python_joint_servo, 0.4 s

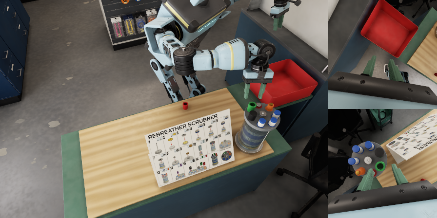R joints 135 35 -95 83 84 -99 94, 610 -260 356, 22 -26 -94, -75 -66 1, 52. L joints 143 65 -92 119 99 -93 47, 456 303 374, 25 -4 -97, -14 -99 0, 36. Torso joints 402. Base. Camera 781 -981 1084, -45 43 -78, 73 68 -5
right.servo_j([2.355, 0.604, -1.665, 1.452, 1.471, -1.728, 1.648])
right.gripper.move(0.052)
left.servo_j([2.501, 1.137, -1.613, 2.081, 1.734, -1.623, 0.815])
left.gripper.move(0.036)
torso.move(0.402)
base.move(0.000, 0.000, 0.000)

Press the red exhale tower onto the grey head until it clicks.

right.servo_j([2.344, 0.805, -1.609, 1.737, 1.486, -1.591, 1.166])
left.servo_j([2.503, 1.136, -1.612, 2.080, 1.736, -1.625, 0.816])
torso.move(0.401)
